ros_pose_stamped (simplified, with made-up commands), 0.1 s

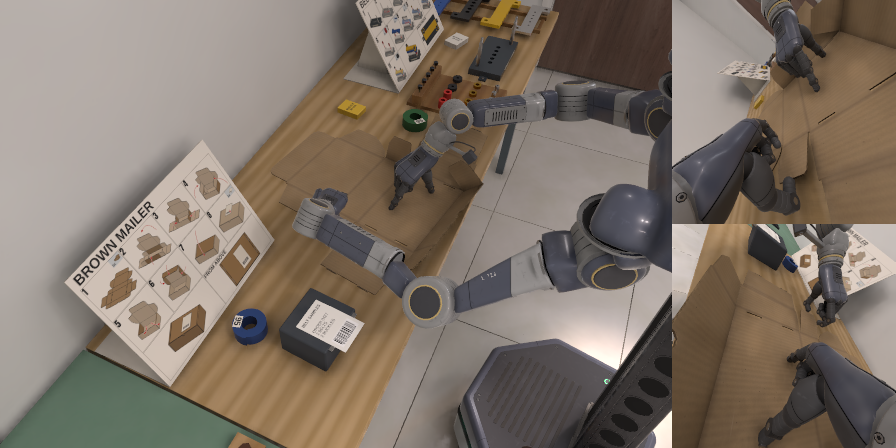R 546 -16 12, 1 0 -100, 42 91 1, 74, tips 15 -15 122, 15 105 124, 6 43 74, -10 40 66, -22 39 59. L 655 174 25, 26 -16 -95, -21 95 -22, 29, tips 16 -16 107, 16 -76 108, 6 -44 74, -10 -40 66, -21 -39 59. Base. Camera 66 928 1063, 41 -54 -74, -81 -59 -2
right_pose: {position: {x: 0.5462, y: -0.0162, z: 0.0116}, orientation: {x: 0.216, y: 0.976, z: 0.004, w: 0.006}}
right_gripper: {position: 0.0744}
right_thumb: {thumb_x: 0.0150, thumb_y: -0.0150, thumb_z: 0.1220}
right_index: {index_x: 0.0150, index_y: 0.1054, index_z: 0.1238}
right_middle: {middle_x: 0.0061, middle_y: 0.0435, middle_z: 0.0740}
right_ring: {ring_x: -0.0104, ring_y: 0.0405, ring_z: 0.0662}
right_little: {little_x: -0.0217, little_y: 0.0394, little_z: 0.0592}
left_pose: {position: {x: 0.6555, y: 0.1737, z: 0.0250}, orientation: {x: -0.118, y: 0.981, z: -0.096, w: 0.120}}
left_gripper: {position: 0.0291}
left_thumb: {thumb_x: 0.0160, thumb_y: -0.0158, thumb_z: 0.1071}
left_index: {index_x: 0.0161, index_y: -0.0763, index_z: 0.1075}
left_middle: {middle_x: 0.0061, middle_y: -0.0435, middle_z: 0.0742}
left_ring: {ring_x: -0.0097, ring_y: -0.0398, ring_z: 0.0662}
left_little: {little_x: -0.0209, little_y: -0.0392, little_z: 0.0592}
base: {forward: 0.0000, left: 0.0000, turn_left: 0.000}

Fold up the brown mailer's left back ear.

right_pose: {position: {x: 0.5441, y: -0.0176, z: -0.0079}, orientation: {x: 0.215, y: 0.977, z: -0.002, w: 0.001}}
right_gripper: {position: 0.0594}
right_thumb: {thumb_x: 0.0160, thumb_y: -0.0034, thumb_z: 0.1258}
right_index: {index_x: 0.0163, index_y: 0.1062, index_z: 0.1237}
right_middle: {middle_x: 0.0061, middle_y: 0.0433, middle_z: 0.0742}
right_ring: {ring_x: -0.0105, ring_y: 0.0407, ring_z: 0.0662}
right_little: {little_x: -0.0215, little_y: 0.0394, little_z: 0.0591}
left_pose: {position: {x: 0.6571, y: 0.1626, z: 0.0393}, orientation: {x: -0.118, y: 0.981, z: -0.098, w: 0.117}}
left_gripper: {position: 0.0267}
left_thumb: {thumb_x: 0.0170, thumb_y: -0.0182, thumb_z: 0.1060}
left_index: {index_x: 0.0163, index_y: -0.0759, index_z: 0.1077}
left_middle: {middle_x: 0.0061, middle_y: -0.0435, middle_z: 0.0736}
left_ring: {ring_x: -0.0098, ring_y: -0.0399, ring_z: 0.0655}
left_little: {little_x: -0.0206, little_y: -0.0392, little_z: 0.0590}
base: {forward: -0.0001, left: -0.0001, turn_left: -0.001}
